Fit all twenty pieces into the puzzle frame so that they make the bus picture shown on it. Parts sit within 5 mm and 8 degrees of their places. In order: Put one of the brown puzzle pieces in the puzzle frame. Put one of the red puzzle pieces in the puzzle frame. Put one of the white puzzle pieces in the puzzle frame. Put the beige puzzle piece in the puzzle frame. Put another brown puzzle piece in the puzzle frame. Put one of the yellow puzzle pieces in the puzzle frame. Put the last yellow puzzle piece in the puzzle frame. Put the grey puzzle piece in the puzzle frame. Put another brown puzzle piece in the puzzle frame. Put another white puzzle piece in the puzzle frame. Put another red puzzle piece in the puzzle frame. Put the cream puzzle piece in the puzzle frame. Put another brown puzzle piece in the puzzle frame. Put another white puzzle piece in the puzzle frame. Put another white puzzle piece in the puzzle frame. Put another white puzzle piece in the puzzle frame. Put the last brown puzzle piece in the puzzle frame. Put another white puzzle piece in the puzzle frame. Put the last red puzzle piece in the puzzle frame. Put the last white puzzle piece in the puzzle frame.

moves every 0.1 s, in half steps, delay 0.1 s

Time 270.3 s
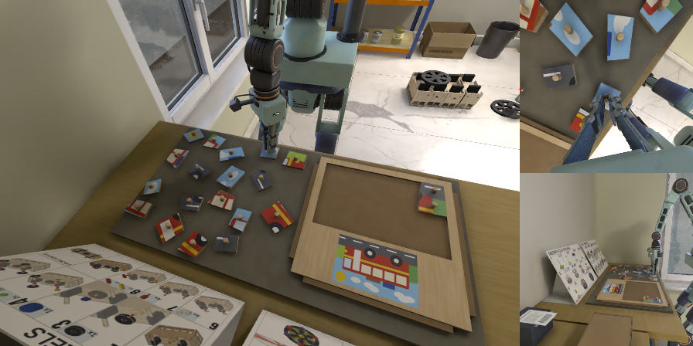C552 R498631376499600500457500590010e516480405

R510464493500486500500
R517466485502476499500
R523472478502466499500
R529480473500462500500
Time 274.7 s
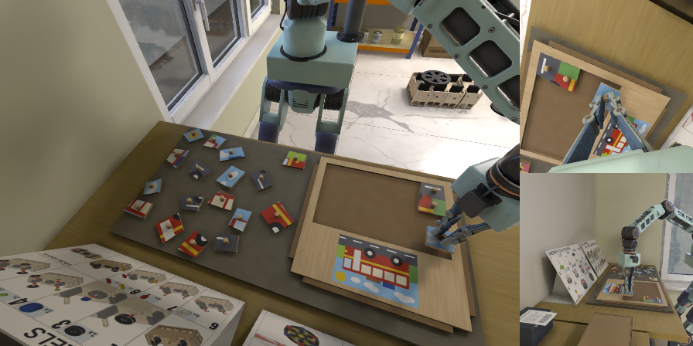C552 R586627296500600500533500406010e541524363

R502514499500498500500
hold
hold
hold
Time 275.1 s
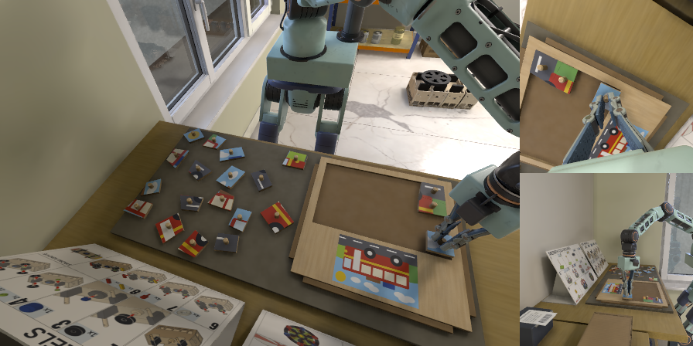C552 R587629295500600500535500406010e541525362

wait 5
R498502501
R498506501
R498510501
R499512498
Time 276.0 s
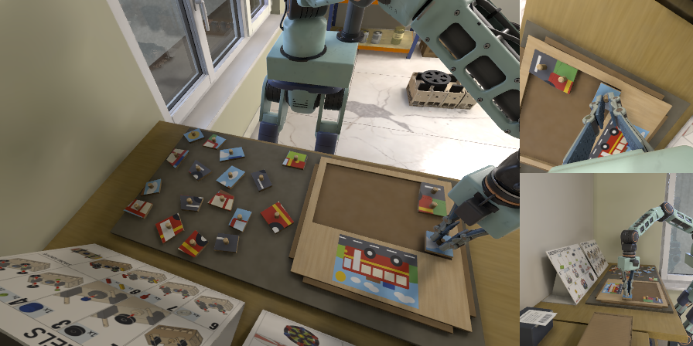C552 R587630296500600500535500406010e541526362

R501510497
R503506496
R503504496
R501502497500500500520
